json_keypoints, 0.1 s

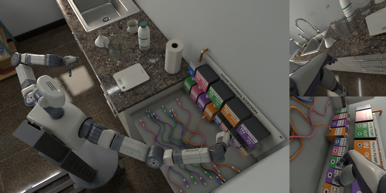R 395 -886 146, 34 -60 -73, 87 50 -1, 16, tips 15 25 124, 15 69 125, 6 43 74, -10 40 66, -21 39 60. L 401 199 202, 0 0 -100, -100 0 0, 96, tips 15 12 123, 21 -106 124, 4 -106 125, -13 -107 122, -28 -104 102. Base. Camera -152 -688 1375, 42 26 -87, 47 -88 -4
{"right": {"points": [354.2, -814.3, 233.5, 379.5, -895.0, 146.6, 410.6, -877.0, 146.3], "thumb": [14.8, 25.1, 124.0], "index": [14.9, 68.7, 125.3], "middle": [6.0, 43.5, 74.1], "ring": [-10.0, 40.2, 66.2], "little": [-21.3, 38.9, 59.7]}, "left": {"points": [400.8, 199.3, 321.8, 342.7, 199.1, 201.9, 458.7, 199.2, 201.8], "thumb": [15.1, 12.0, 123.1], "index": [21.1, -105.7, 124.2], "middle": [4.0, -106.2, 125.3], "ring": [-12.5, -106.9, 121.5], "little": [-28.1, -104.4, 102.2]}, "base": [0.0, 0.0, 0.000]}

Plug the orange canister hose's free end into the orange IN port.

{"right": {"points": [337.7, -850.2, 205.7, 344.8, -936.7, 120.9, 379.3, -925.7, 120.3], "thumb": [14.8, 25.0, 124.0], "index": [14.6, 69.0, 125.2], "middle": [5.9, 43.4, 74.1], "ring": [-10.0, 40.2, 66.3], "little": [-20.5, 38.9, 59.1]}, "left": {"points": [400.8, 199.2, 321.8, 342.7, 199.0, 201.9, 458.7, 199.1, 201.8]}}
